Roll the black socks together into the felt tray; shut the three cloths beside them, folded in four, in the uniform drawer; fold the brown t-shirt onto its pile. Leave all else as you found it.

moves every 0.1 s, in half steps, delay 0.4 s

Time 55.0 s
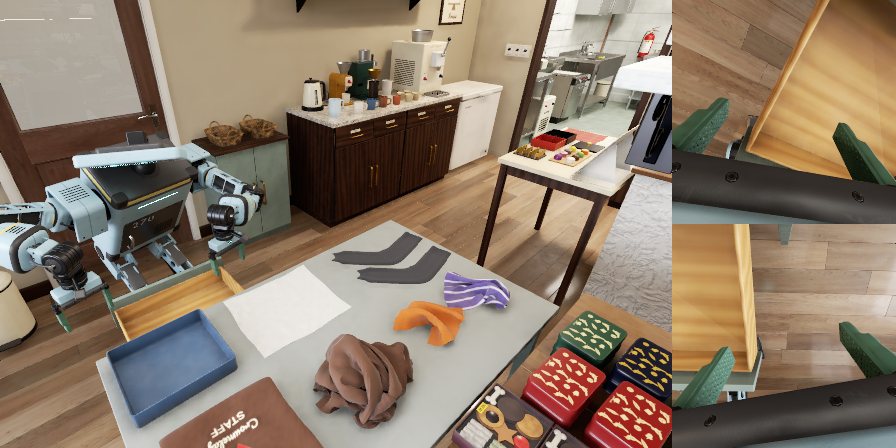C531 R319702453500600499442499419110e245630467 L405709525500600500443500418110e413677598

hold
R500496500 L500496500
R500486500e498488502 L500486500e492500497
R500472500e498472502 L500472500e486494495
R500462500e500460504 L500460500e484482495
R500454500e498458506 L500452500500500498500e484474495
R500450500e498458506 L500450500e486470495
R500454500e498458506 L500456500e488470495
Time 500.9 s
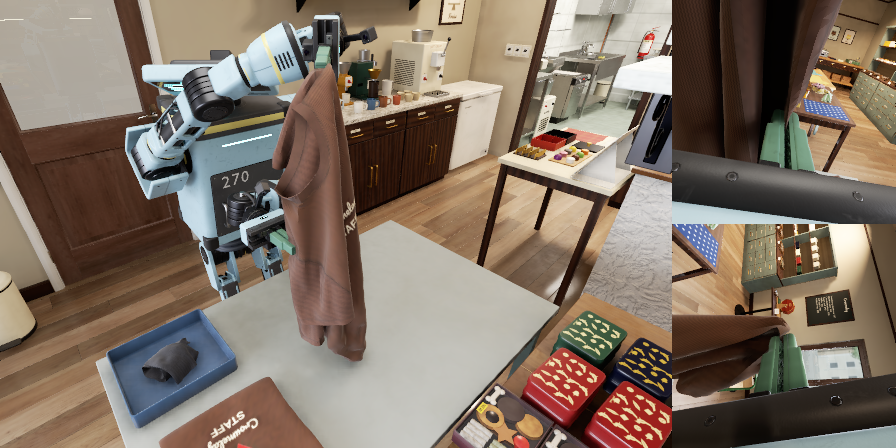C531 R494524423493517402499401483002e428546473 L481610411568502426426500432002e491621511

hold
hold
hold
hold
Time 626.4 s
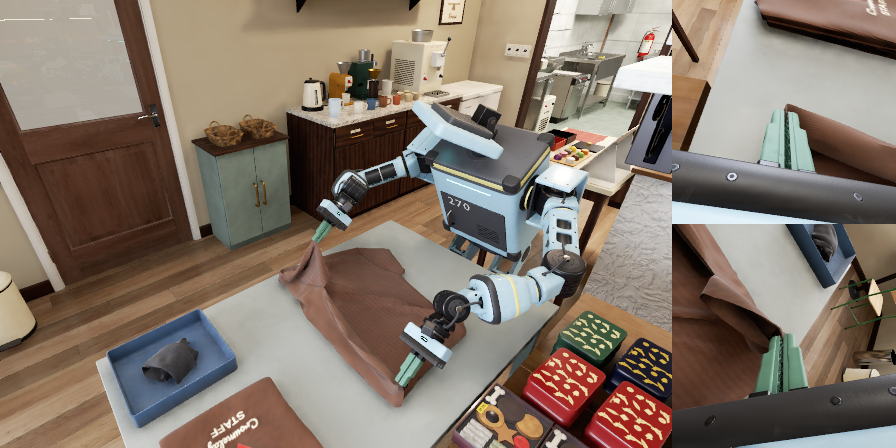C531 R485669506441563449430429493002e516664604 L539691389442565451438503578002e644648437

R535556519503508486500 L512524507505502488500
R535562519501508486500 L511526509505502488500
R533562519501508486500 L510526507507504490500
R531560516503506486500 L510526507507504490500
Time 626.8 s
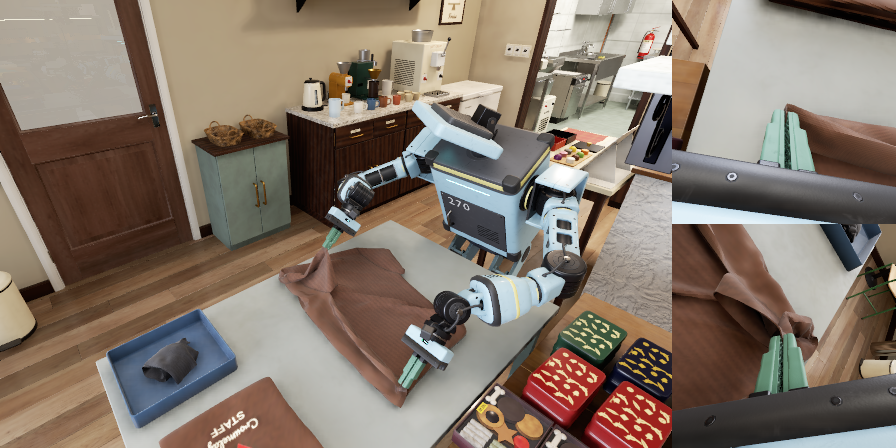C531 R493679511444568453424435495002e518668609 L541696391447572455440505580002e644648437

R527558514503506488500 L510526507505504490500
R525554512501506488500 L508522505503502490500
R521544510501506490500 L508518503503502492500
R516532507500504494500 L506514502502502494500
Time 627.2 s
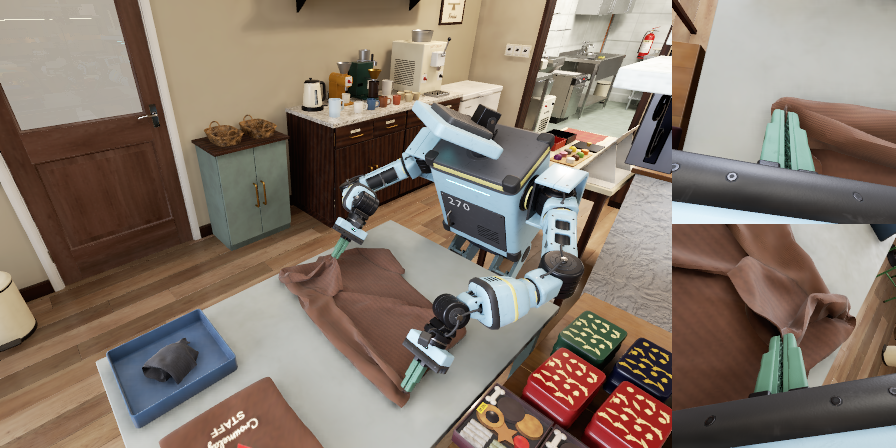C531 R500693515449574457418443499002e521675612 L544702392452578460442506581002e643649437

R508518505500502496500
L500502500
hold
hold
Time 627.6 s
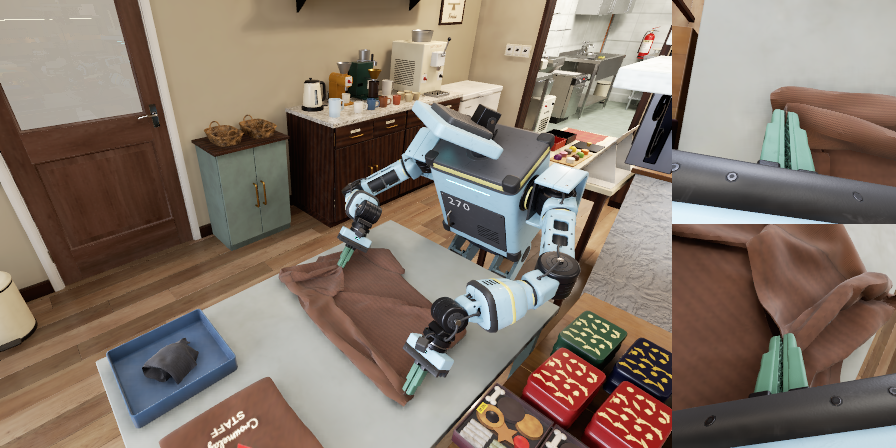C531 R506704517453579460414450503002e524680614 L546706393456582463444508583002e642651438

hold
L500500500500500500514
L500500500500500500507
hold
hold
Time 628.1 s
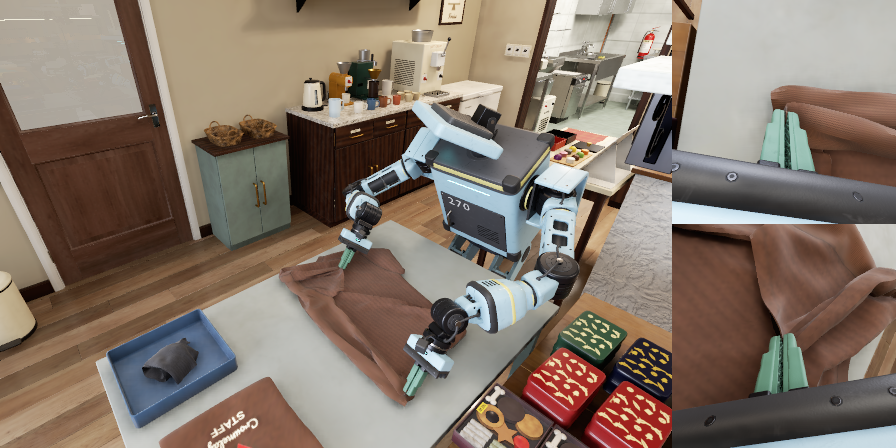C531 R506705518454579460413451503002e524681614 L546707393457582463444508583002e642651439

L500498500500500500509
hold
hold
hold
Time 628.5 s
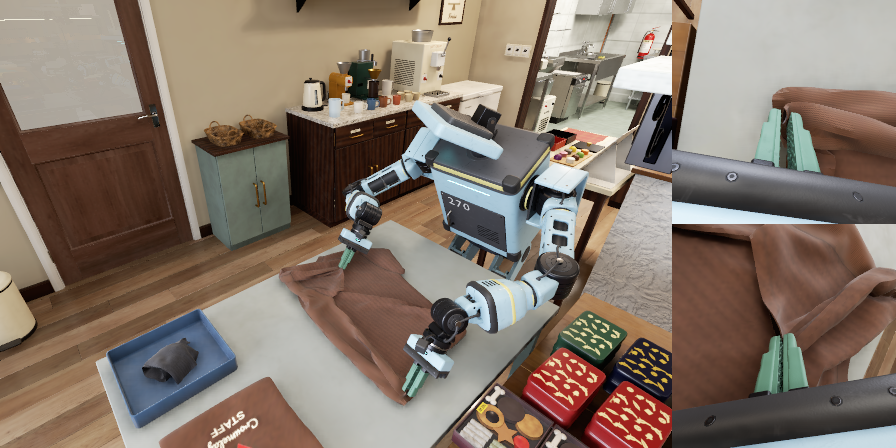C531 R506705518454579460413451503002e524680614 L546707394457582463444508583009e642651439

L500500500500500500509
hold
L500498500
hold
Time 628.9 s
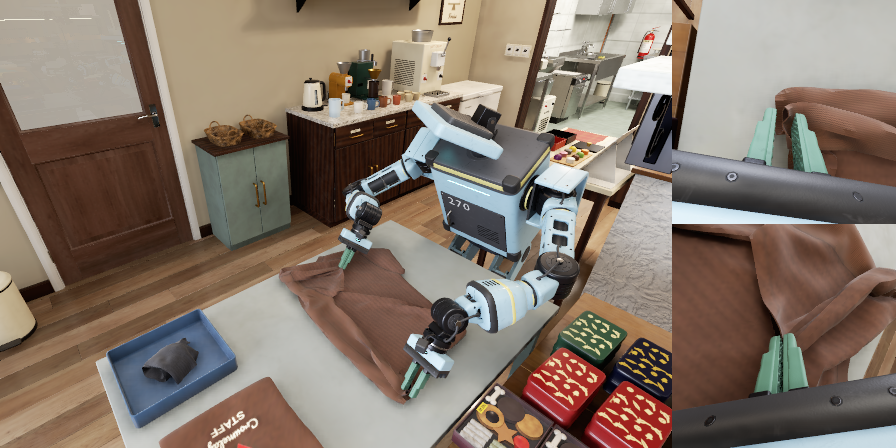C531 R506705518454579460413451503002e524680614 L546706393457582463444508583018e642651439

L500496500
L502488502
L506478504500500500503
L510466507e515474489
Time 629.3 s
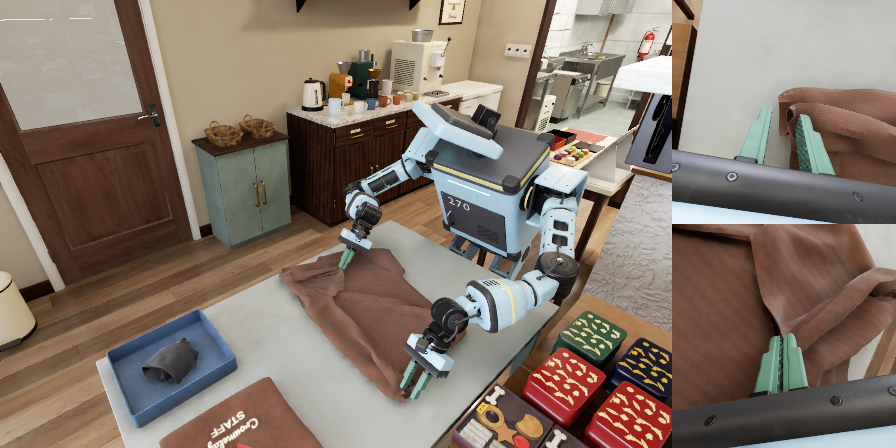C531 R506705518454579460413451503002e524680614 L546706393457582463444508583027e642651438

L511460509e517474489
L511456511e519478489
L515460513502500498500
L519460519504498496500
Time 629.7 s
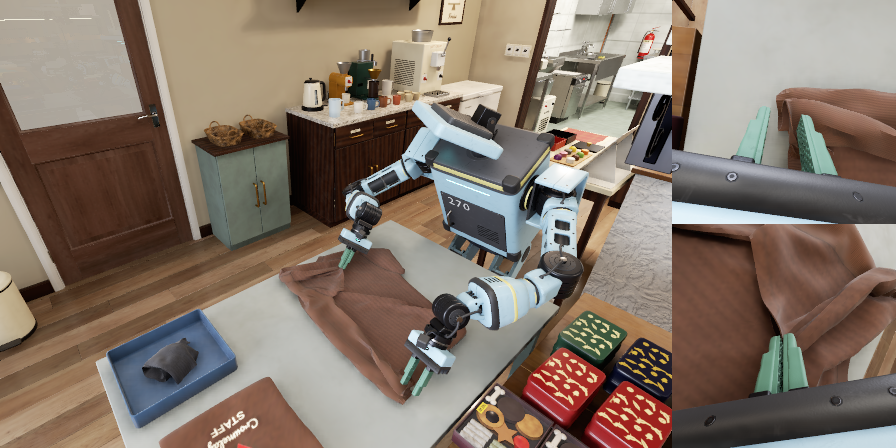C531 R506705518454579460413451503002e524680614 L546703394457582463444508583030e643650438

L526460528507498492500
L531462540513496489500
L539462547517494485500
L542460555519494481500
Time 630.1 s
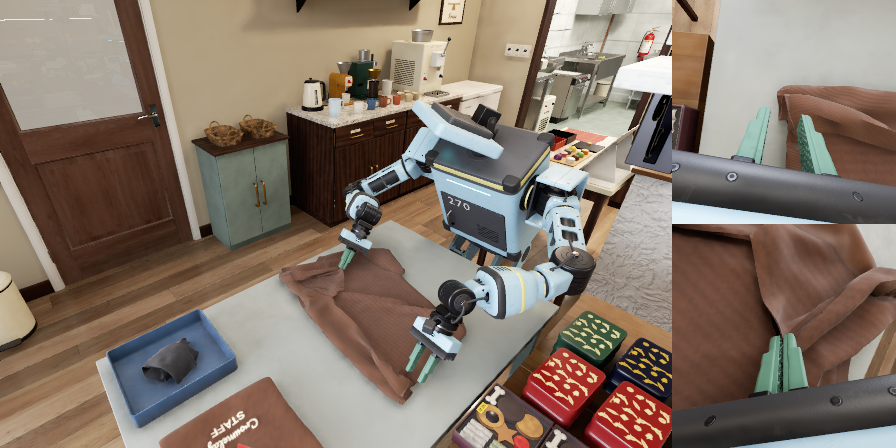C531 R506705518454579460413451503002e524680614 L549693397457583463444508583030e647644435

L546462560522492478503e504466498
L546462560522492478500
L544466559522492478500
L542470557522492480500
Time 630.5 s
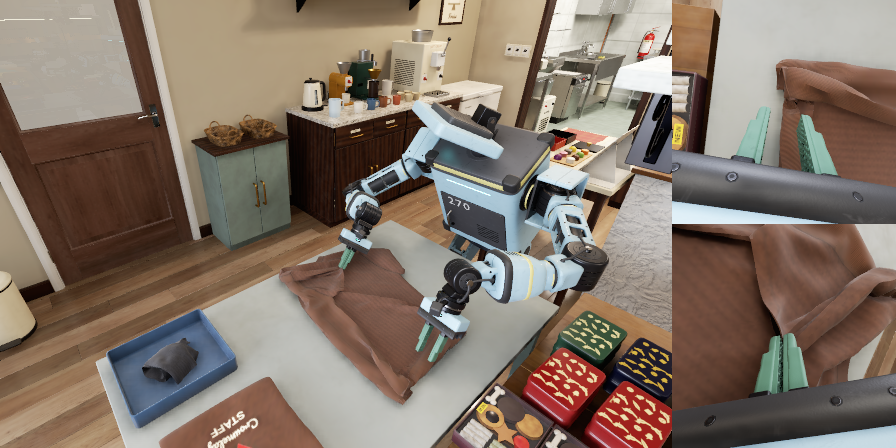C531 R506705518454579460413451503002e524680614 L557685406466589471442505581030e652639433

L534472549519494481500
L527478538515494485500
L518484527511496489500
L509492515
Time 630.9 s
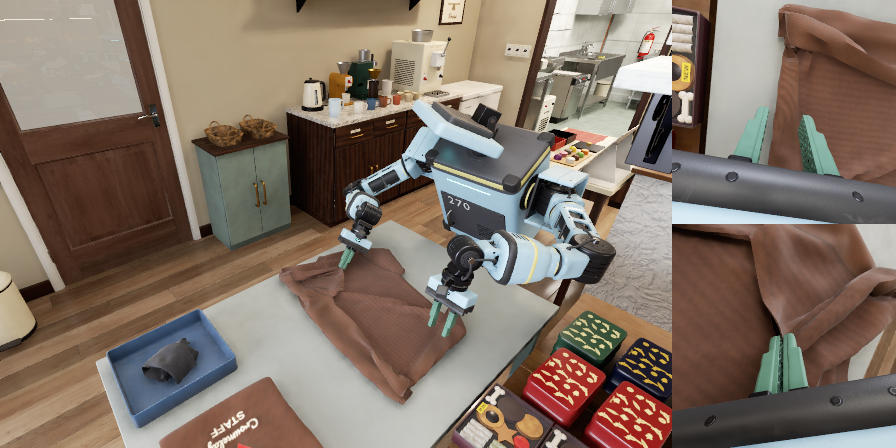C531 R506705518454579460413451503002e524680614 L568676421484598485437501578033e653632433

hold
hold
L515496513502500498500
L530492528504500496500e525490494
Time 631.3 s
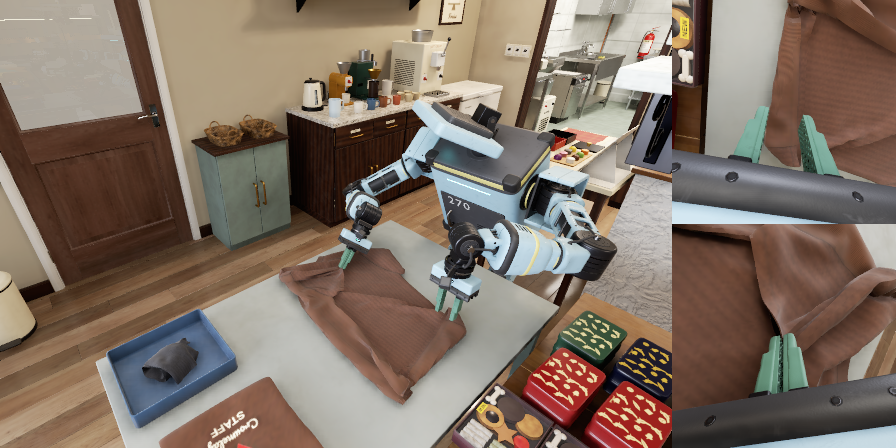C531 R506705518454579460413451503002e524680614 L572672427492599493435500576033e653631433

L541486537504500496500
L549484546504500494500
L556482554505500492500
L560480557507500492500
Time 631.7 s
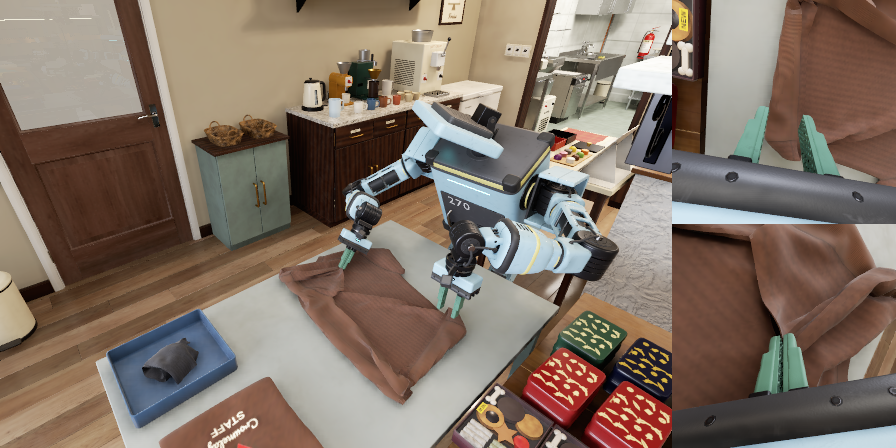C531 R506705518454579460413451503002e524680614 L574672429493600494435500576033e653631433

R502500500 L562480557507500492500
L562480559507500492500e534486497
L556482554507500492500
L551482548506500494500
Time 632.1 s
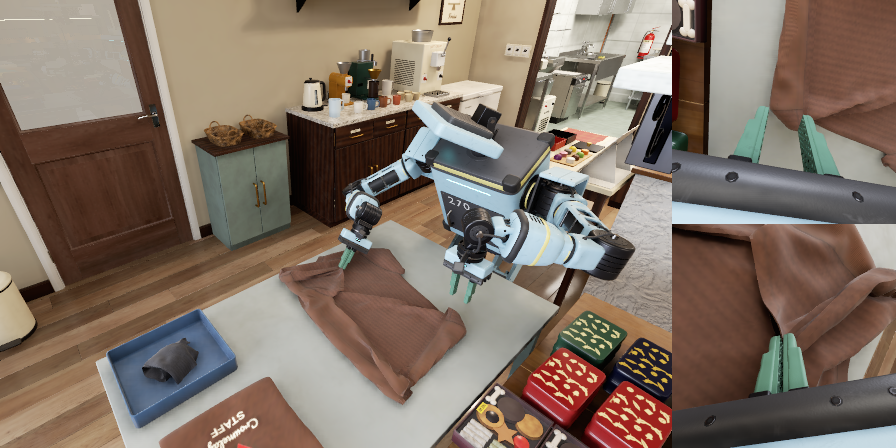C531 R506705518454579460413451503002e524680614 L586668440497600497435500576033e661629431

L541486539504500494500
L532490528504500496500
L517496517
hold
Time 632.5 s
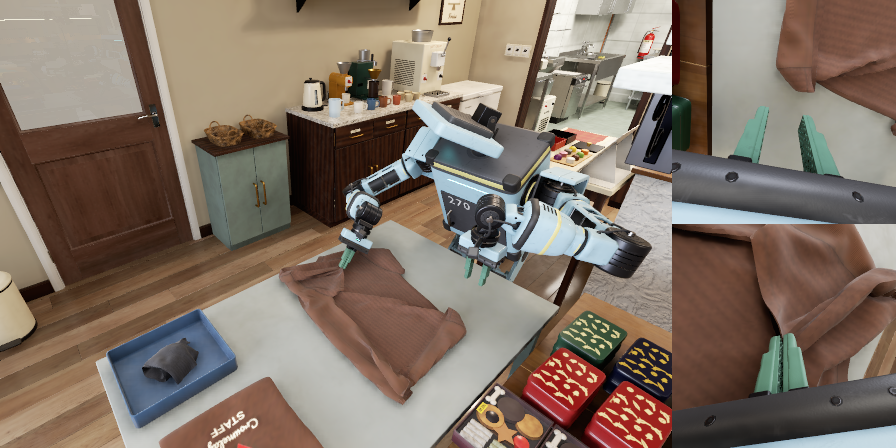C531 R506705518454579460413451503002e524680614 L600664453502600502435500576033e670627430

L500500500
hold
R500500500500500500515
R500500500500500500507
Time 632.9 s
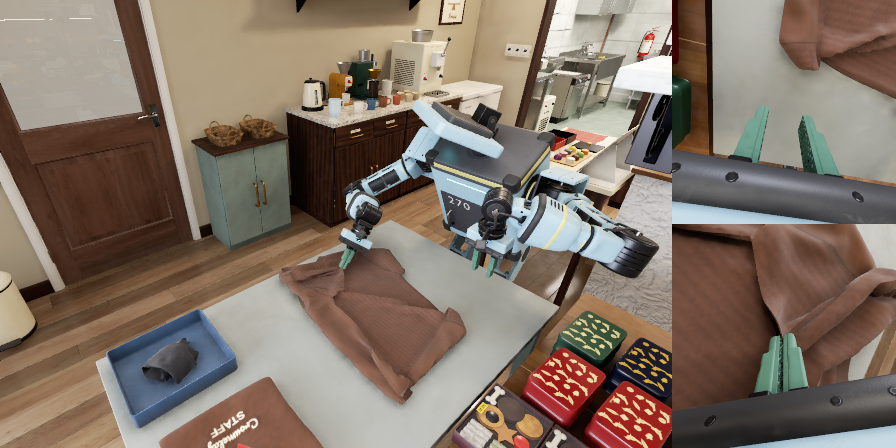C531 R506705518454579460413451503002e524680614 L604662457504600503435500576033e672627430

hold
hold
R500500500500500500508
R500498500
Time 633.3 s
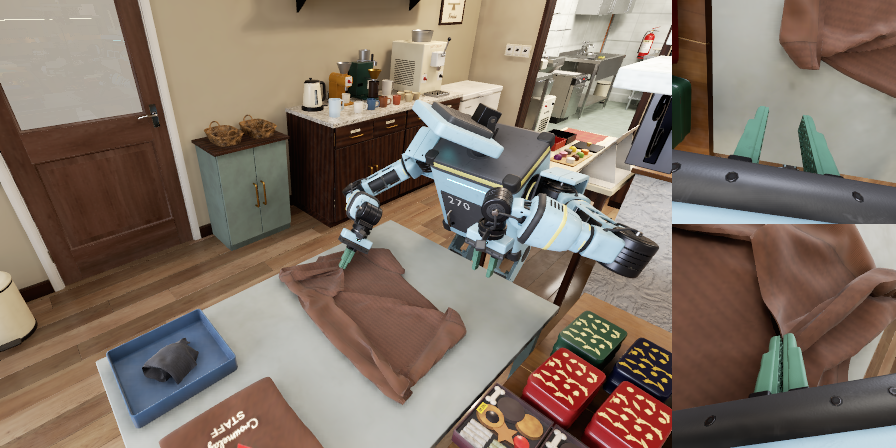C531 R506705518454579460413450503007e524680614 L604662457504600504435500576033e672627430

hold
hold
R500500500500500500509
hold
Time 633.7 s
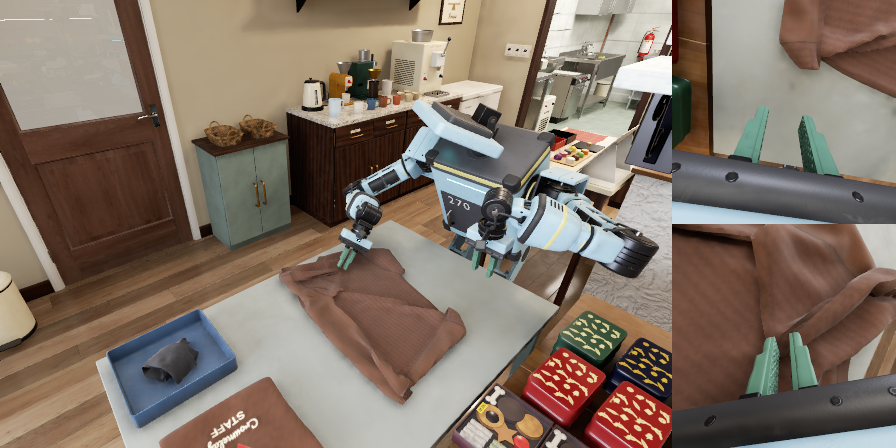C531 R506705518454579460413451503016e524680614 L604662457504600504435500576033e672627430

R500496500
R502488502
R504478504500500500503
R508470507
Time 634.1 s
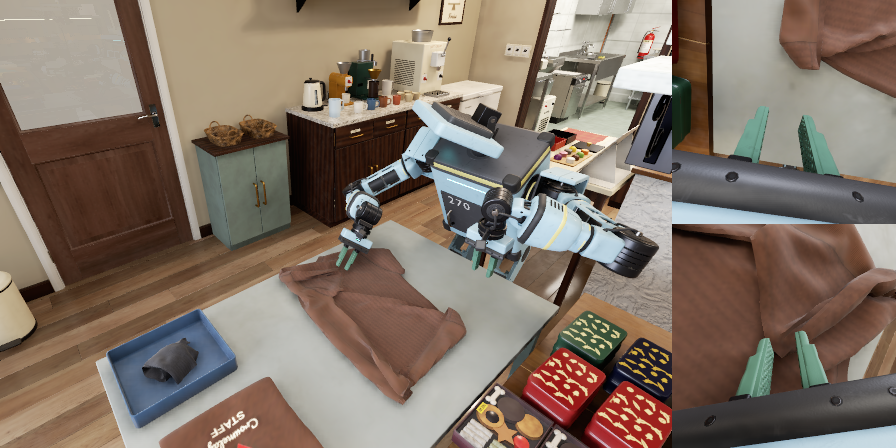C531 R506705518454579460413451503025e524680614 L604662457504600504435500576033e672627430

R511462509
R513464511
R515470513500500500503
R517482517504498498500
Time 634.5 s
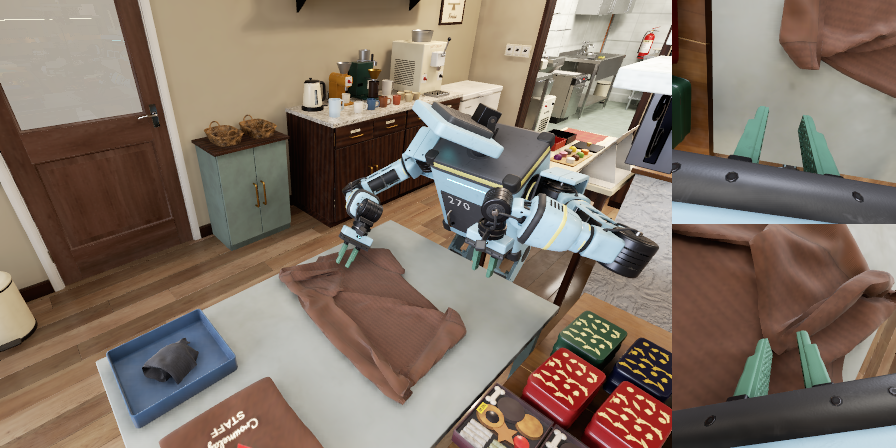C531 R507701518454579460413450503028e524679614 L604662457504600504435500576033e672627430

R516490521506494496500
R518494529513490493500
R521496538517486491500
R523496544519484487500
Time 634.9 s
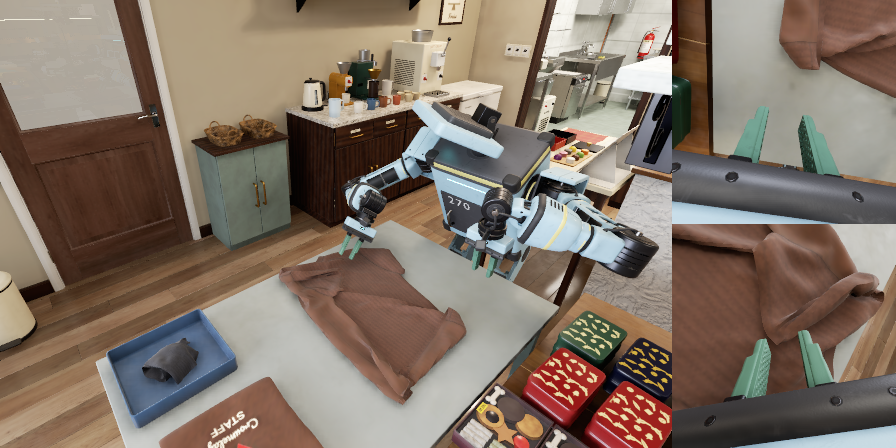C531 R510694522454580460413451502031e522676615 L604662457504600504435500576033e672627430

R522498548523482486503
R522498548525480486500
R522498548525480486500e489476515
R521498546523482486500e487468517
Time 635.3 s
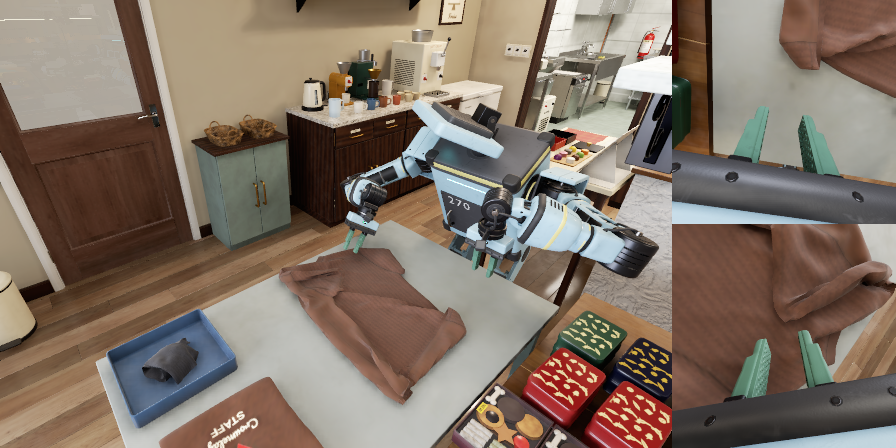C531 R514693528462585465411456490031e521674618 L604662457504600504435500576033e672627430

R517498541521484488500e487462517
R514498533517486489500e491468513
R510500525513490491500e493476510
R505500512508494495500e496486504
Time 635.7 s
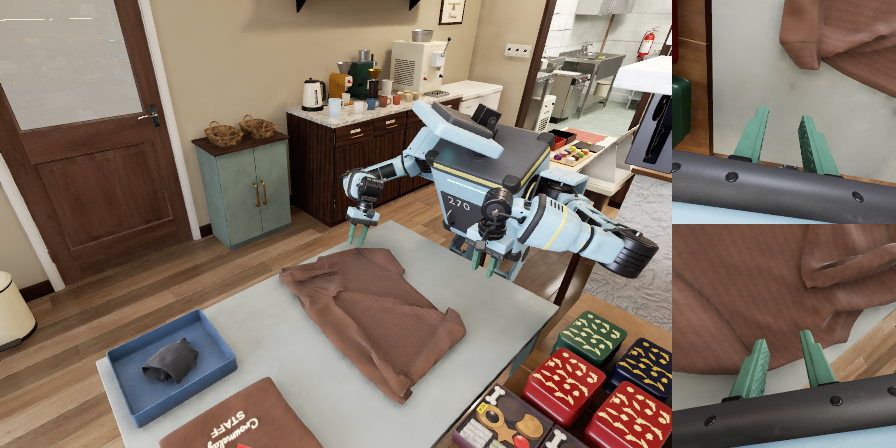C531 R520692540477595478410471468034e519668623 L604663457504600504435500576033e672627430

hold
R500500500500500500500
R500500500
hold
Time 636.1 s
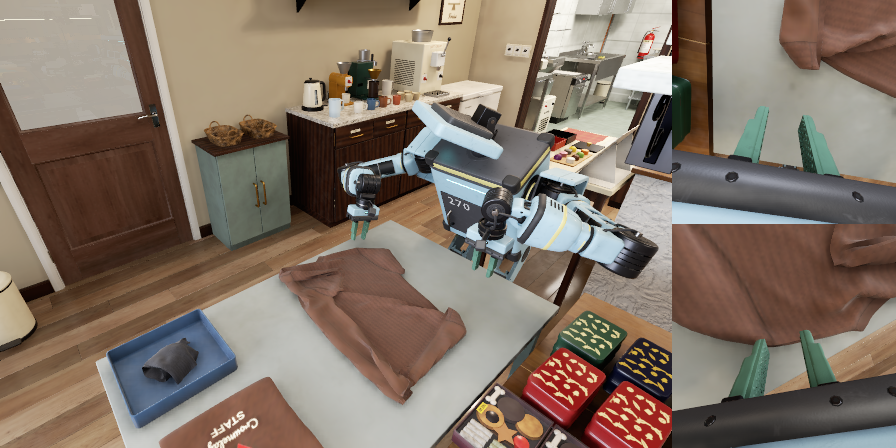C531 R522692546484598486411480458034e517663625 L604662457504600504435500576033e672627430

R500492500e502496498 L500490500e496500500
R498478498500500502500e504488498 L500476500e492498501
R498464498e506474498 L500464500e492490503
R500452500e508464499 L500454500498500500500e494480506
R500442500498500500500e508456499 L500444500498500502500e493470508
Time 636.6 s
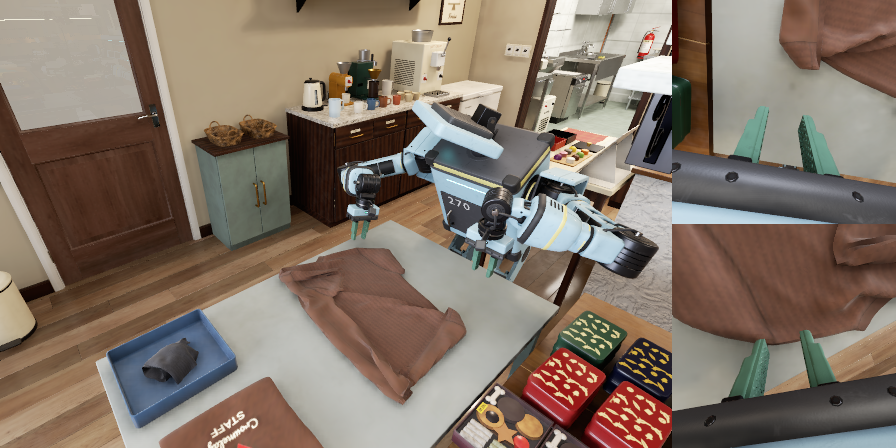C531 R522692546485598487411480458034e517662625 L604662457504600504435500576033e672627430

R500442500498500502500e506454500 L500442502e495466508
R500450500e506456500 L500450502e497466508
R500460500e510460501 L500460500e499468508
R500462500e512458503 L500462500e503466510
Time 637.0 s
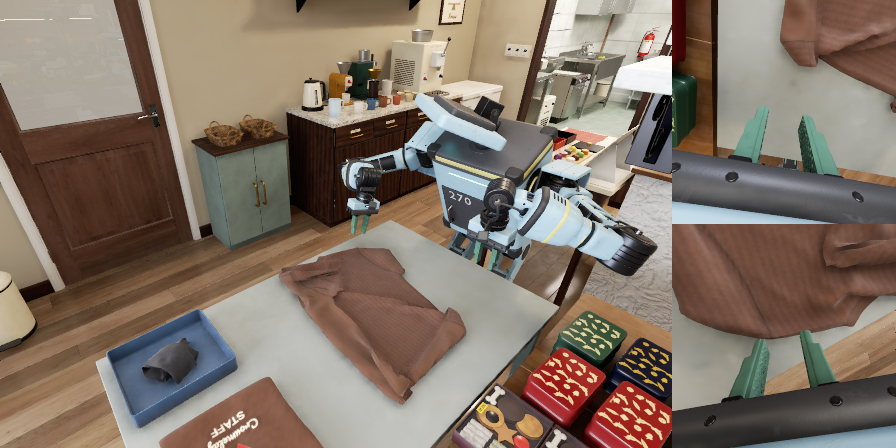C531 R522682545484598486412479458034e519654625 L604653457503600503435500576033e670623431

R500456500e512452503 L500456500498500502500e503462512
R500456500e514452505 L500456500e503462514
R500456500e516452505 L502456502e505460516
R500458500e518452505 L500458500e505460518
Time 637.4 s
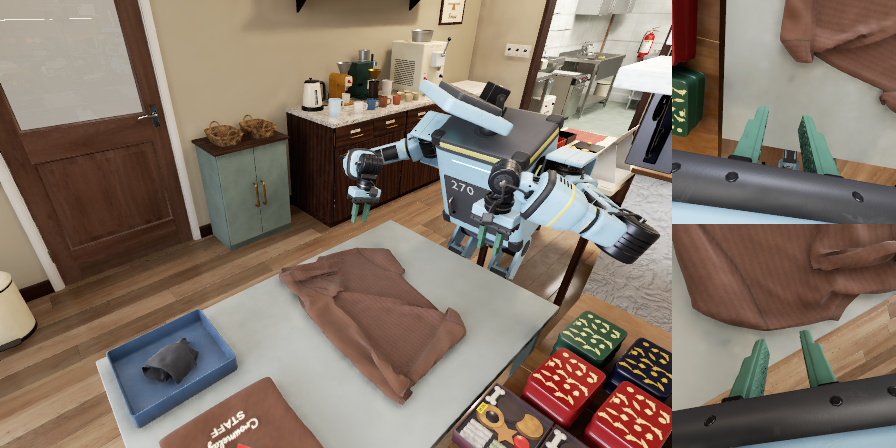C531 R522671545483597485412478458034e521644625 L604642457503600503435500576033e670615433

R502464500e520454505 L500464500e504464520
R502474500e524460506 L500472500502500498500e504472524
R502484500500500498500e528466506 L498484498e504478526
R500500502502500498500e520484503 L498502498502500496500e500496520
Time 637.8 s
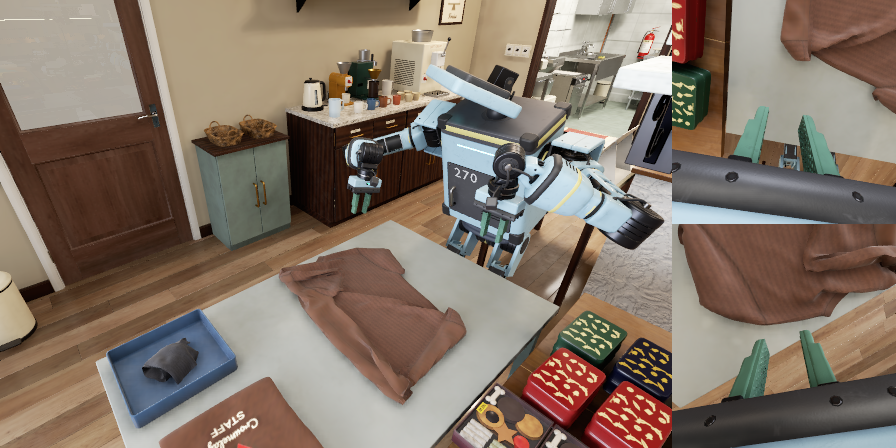C531 R522662545483597485412478458034e523636625 L604633458502600502435500576033e671608436

R500510502502500498500 L498510500e495510508
R502510500
hold
hold
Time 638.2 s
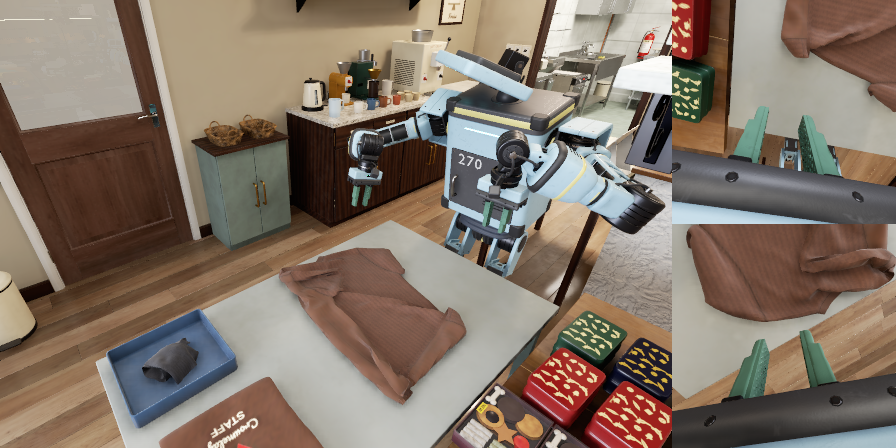C531 R522656545483598486412479458034e528627627 L604626457503600503435500576033e672601441

R500498502500500500500 L502500500
R500508502 L496516500e506496498
R500518502502500498500 L490532499500500502500e508492497
R502524502504498496500 L486544499498500504500e510490497
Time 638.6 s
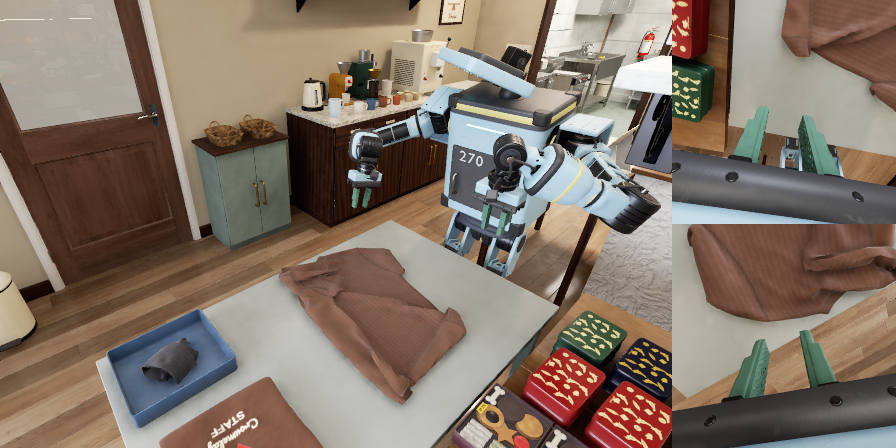C531 R522657545484598487412480458034e529627627 L604628457505600504435500576033e671603442

R502530502504498496500 L486552499e508488499
R502534502502500496500 L484562499498500504500e504496500
R502540504502498494500 L480570497498498504497e500514500
R502544506504498494500 L480578497498498504497
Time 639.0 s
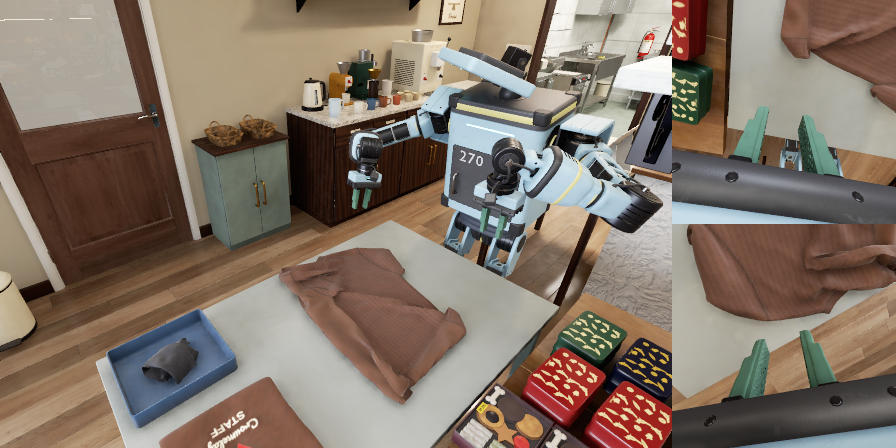C531 R522661546486598488411482457034e529629627 L602633457504600503435500576033e673602441

R502544506504498496503 L478578498496500506500
R504546504504498494500 L478580498
R504548506506498494500 L478582498496500504500
R502548506506498494500 L478582498496500506500
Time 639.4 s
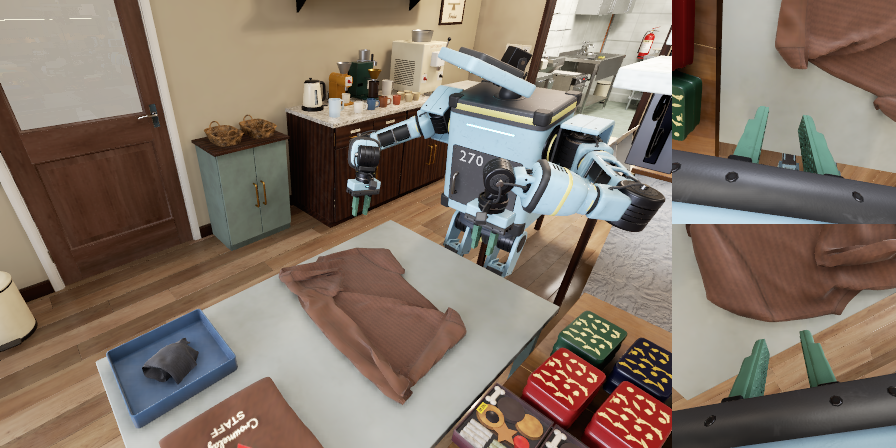C531 R523669547490599491411487456034e531632628 L598648456502600502435500576030e672604442

R502546504504498494500 L478582498
R502542504502500496500 L478576496498500504500e487528509
R502540504504498496500 L480570499498500504500
R502536504504498496500 L482562499498500504500
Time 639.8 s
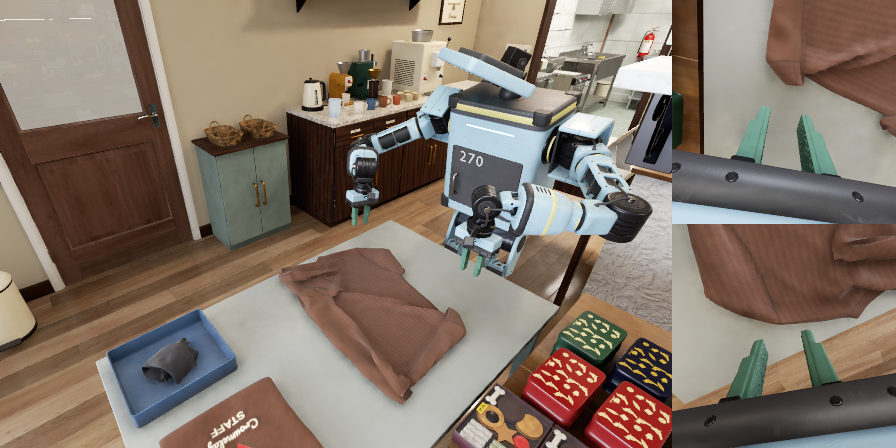C531 R523680548494600495412492454037e532635627 L594666456499600499435500576030e670613443

R502530502502500496500 L486556499498500504500
R502524504502500496500 L488544497498500504500
R502518504 L490532499
R500510500 L494518500498500502500
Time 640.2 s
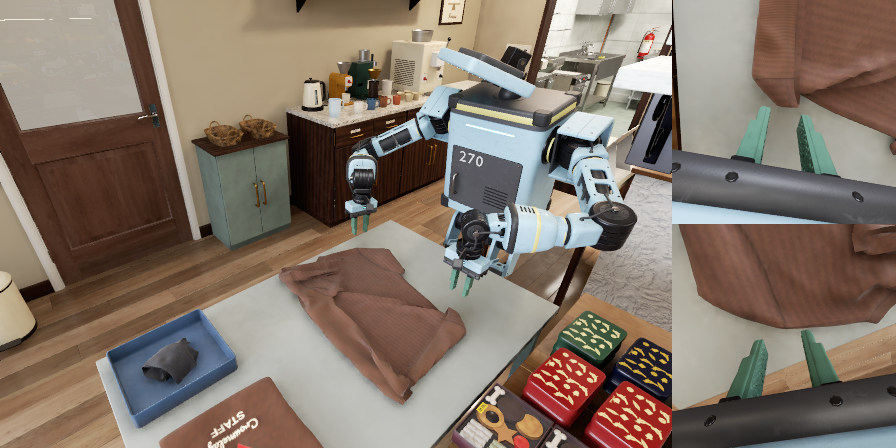C531 R524689549498600498412497453037e534638627 L589683455497600497435500576030e666620446

R500504500
hold
hold
R498508500 L498508498502500498497
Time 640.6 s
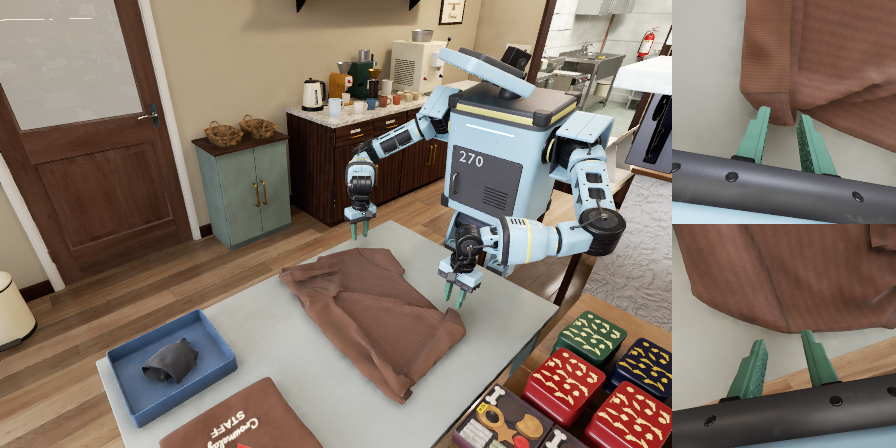C531 R524694550500600500412500453037e535639626 L587691455495600496435500576030e665623447

R498518500 L496518496504500496500
R496526498 L496526494504500494500
R496528500 L495528492504500494500
R498528500 L494528494504500494500
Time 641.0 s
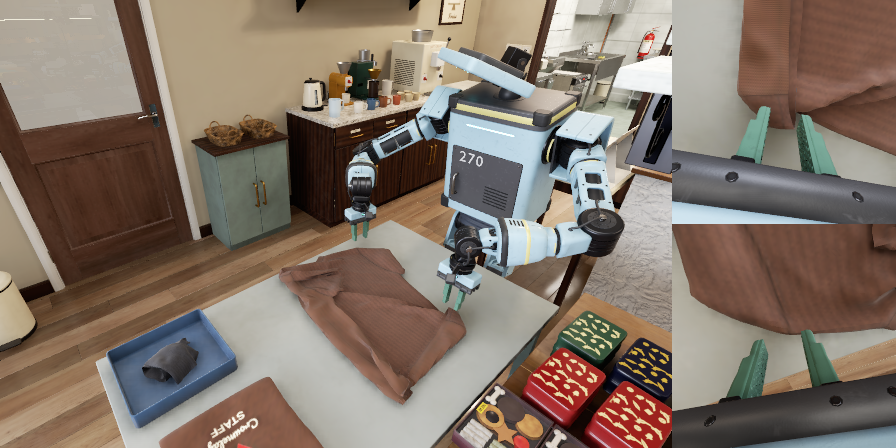C531 R524694550500600500412500453037e535640626 L586692455494600495435500576030e665624447

R498526500 L496526496
R498524500 L498524498
R500522500 L500522498
R500520500 L500518500
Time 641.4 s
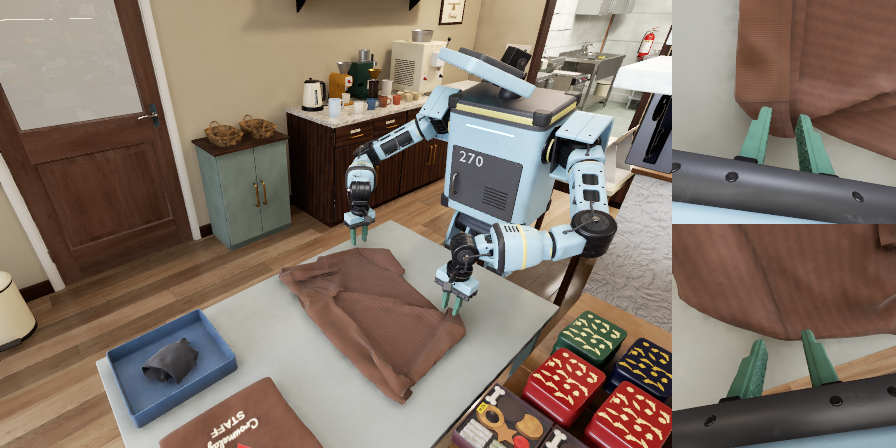C531 R523700549500600500412500452037e536641626 L585697454498600499435500576027e662626449

R500520500 L500518500
R500520500 L500516500
R500516500 L500514500
R500512500 L500512500e496498502
